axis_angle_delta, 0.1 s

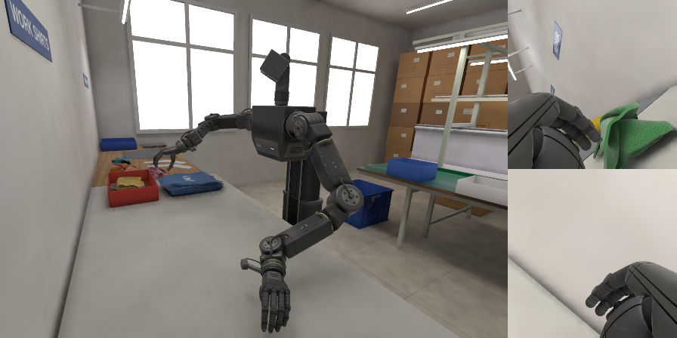R 528 -266 232, 37 0 -93, 93 0 37, 44, tips 12 11 104, 18 68 105, 3 68 105, -11 68 102, -23 70 92. L 470 562 55, 44 54 -71, -31 -65 -69, 36, tips 13 -15 104, 18 -63 105, 3 -63 105, -11 -64 102, -23 -66 92. Base. Camera 719 926 514, -49 -84 -24, -87 49 3

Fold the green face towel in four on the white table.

right position: 0.0 0.0 0.0; gripper: 4.4; thumb: 0.0 0.0 0.0; index: 0.0 0.1 0.0; middle: 0.0 0.0 0.0; ring: 0.0 0.0 0.0
left position: 0.1 0.7 -0.5; rotation: 0.30 -0.28 0.91 1.0; gripper: 3.5; thumb: 0.0 0.0 0.0; index: 0.0 0.0 0.0; middle: 0.0 0.0 0.0; ring: 0.0 0.0 0.0; little: 0.0 -0.1 0.0
base: 0.0 0.0 0.0
